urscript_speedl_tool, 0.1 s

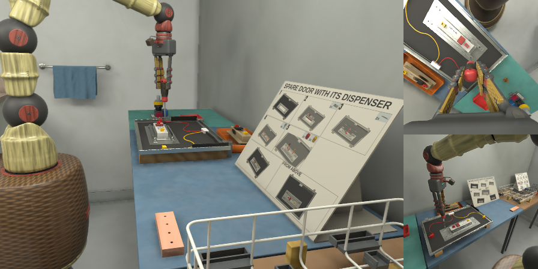R -155 115 1272, 0 100 -1, -84 1 54, 30. Camera 301, 1 25 97, 100 -2 0

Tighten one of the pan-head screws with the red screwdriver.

speedl(in_tool([0.000, 0.000, 0.000, -0.02, 0.01, 2.06]), a=5)
rq_move(255)
